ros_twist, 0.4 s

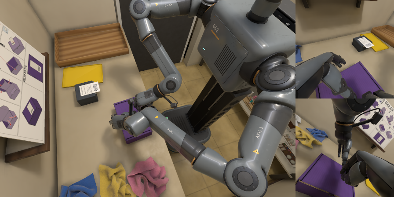R 459 30 160, 21 -2 -98, 97 -7 21, 0, tips 15 41 122, 24 51 124, 6 51 125, -13 52 121. L 548 33 147, -34 -52 -79, -94 13 32, 89, tips 17 6 124, 28 -99 125, 6 -100 124, -17 -100 121. Base. Camera 545 345 857, -17 -46 -87, -95 29 4

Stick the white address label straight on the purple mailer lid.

right_twist: {linear: {x: 0.040, y: -0.079, z: -0.007}, angular: {x: -0.03, y: -0.22, z: 0.02}}
right_gripper: {position: 0.005}
right_thumb: {thumb_x: 0.001, thumb_y: -0.024, thumb_z: 0.004}
right_index: {index_x: 0.002, index_y: 0.024, index_z: 0.004}
right_middle: {middle_x: 0.000, middle_y: 0.025, middle_z: 0.005}
right_ring: {ring_x: -0.001, ring_y: 0.020, ring_z: 0.000}
left_twist: {linear: {x: 0.000, y: 0.016, z: 0.006}, angular: {x: 0.03, y: -0.17, z: -0.28}}
left_gripper: {position: 0.070}
left_thumb: {thumb_x: -0.001, thumb_y: -0.028, thumb_z: 0.001}
left_index: {index_x: -0.002, index_y: 0.026, index_z: 0.001}
left_middle: {middle_x: 0.000, middle_y: 0.030, middle_z: 0.003}
left_ring: {ring_x: 0.002, ring_y: 0.030, ring_z: 0.000}
cmd_vel: {linear: {x: 0.000, y: 0.000}, angular: {z: 0.000}}
